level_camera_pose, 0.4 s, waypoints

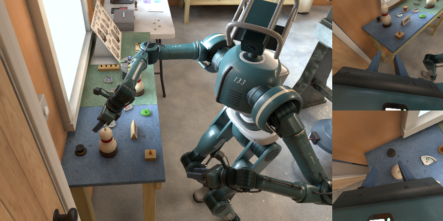R -253 848 836, -58 82 3, 10 4 99, 58. L 133 894 634, -74 50 44, 64 36 67, 36. Base. Camera 1057, 2 67 74, 100 -3 0
R437712459442582503510504599058 L533724408426550544564536567036 B500500500

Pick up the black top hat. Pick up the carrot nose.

R420720460447582476466505594058 L520734424442570542579534551036
